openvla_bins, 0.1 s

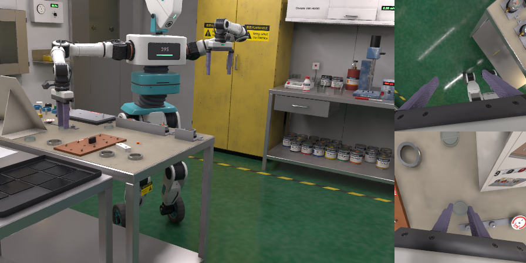R -632 -31 1882, -5 97 25, -71 -21 67, 43. L 119 -327 2206, -5 97 25, -86 9 -51, 128. Base. Camera 512, 5 -97 -25

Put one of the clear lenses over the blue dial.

132 112 126 128 128 128 70 128 128 128 128 128 128 255 128 128 128
